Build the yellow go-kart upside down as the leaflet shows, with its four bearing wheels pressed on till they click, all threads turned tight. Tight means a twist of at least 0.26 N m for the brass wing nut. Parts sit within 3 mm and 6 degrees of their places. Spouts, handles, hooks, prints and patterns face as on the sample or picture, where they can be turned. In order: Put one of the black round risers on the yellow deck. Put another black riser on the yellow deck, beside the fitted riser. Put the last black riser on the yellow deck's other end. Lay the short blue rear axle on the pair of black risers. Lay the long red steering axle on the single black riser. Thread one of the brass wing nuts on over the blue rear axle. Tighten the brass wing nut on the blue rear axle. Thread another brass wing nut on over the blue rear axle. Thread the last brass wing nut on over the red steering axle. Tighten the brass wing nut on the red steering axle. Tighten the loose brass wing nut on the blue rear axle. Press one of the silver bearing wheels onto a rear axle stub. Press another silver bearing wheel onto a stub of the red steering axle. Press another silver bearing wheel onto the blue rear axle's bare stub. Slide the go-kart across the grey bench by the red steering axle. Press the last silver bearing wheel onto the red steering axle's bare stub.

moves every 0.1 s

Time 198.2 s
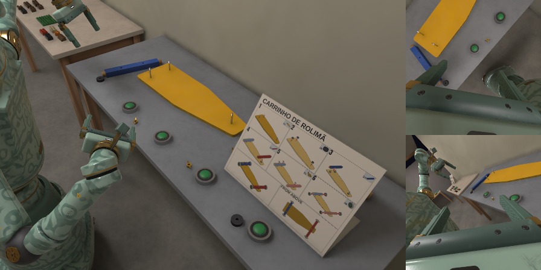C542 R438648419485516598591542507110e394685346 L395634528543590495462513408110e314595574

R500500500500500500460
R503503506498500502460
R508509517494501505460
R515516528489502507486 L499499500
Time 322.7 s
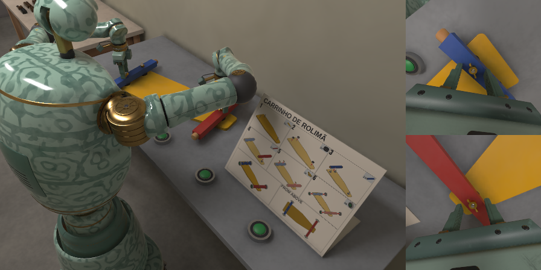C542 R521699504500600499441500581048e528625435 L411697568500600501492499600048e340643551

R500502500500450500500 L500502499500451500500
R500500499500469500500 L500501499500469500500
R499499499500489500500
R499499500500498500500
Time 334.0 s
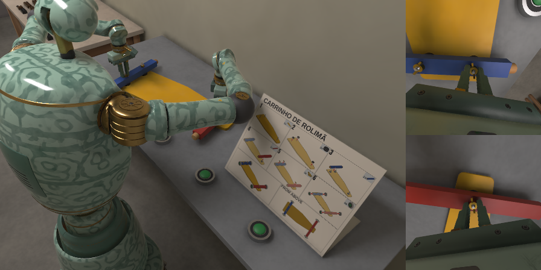C542 R522700504500600499467499406016e529642433 L411699568501600501421501438016e342628552

R499500500499555500500 L500500499500555500500
R499500500500555500500 L499500499500556500500
R499500500500555500500 L499500500500556500500
R499500500500556500500 L499500500500555500500
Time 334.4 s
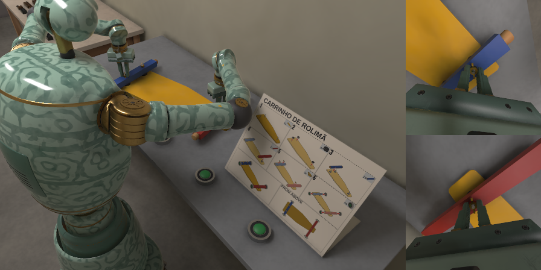C542 R522700504500600499408500461016e528648433 L411699568501600501401501516016e342626552

R499500500500555500500 L499500500500554500500
R499500500500550500500 L499500500500547500500e502492500
R500500500500543500500 L499500500500536500500
R500500500500526500500 L500500500500521500500
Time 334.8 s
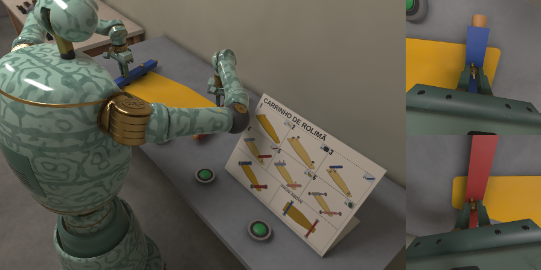C542 R521700504500600499404500528016e526652433 L411699568501600500429500571016e343623552

R499500500500509500500
hold
hold
R499500500500500500531 L499500500501500500532
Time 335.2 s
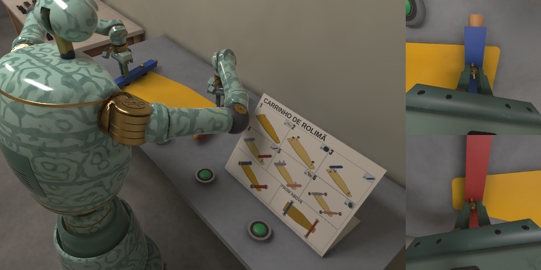C542 R521700504500600499405500531017e526653433 L411699568501600500431501573016e343623552

R499499500500498500500 L499500500501499500500
R500499500500489500500 L499499500500490500500
R500499500500477500500 L500499499500477500500
R500499499500463500500 L500498499500463500500
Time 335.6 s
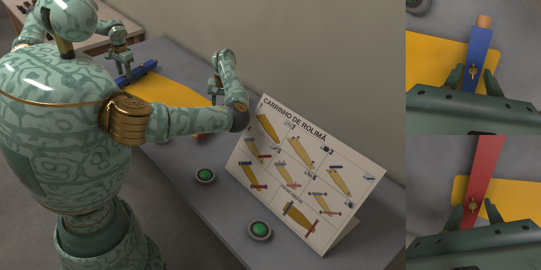C542 R521700504500600498400500507047e526652433 L411699568501600501416500555048e343623552

R500497499500453500500 L500498499500453500500
R500497499500448500500 L500497500500449500500
R500497499500447500500 L500497500500448500500
R500498500500448501500 L500498500500448499500
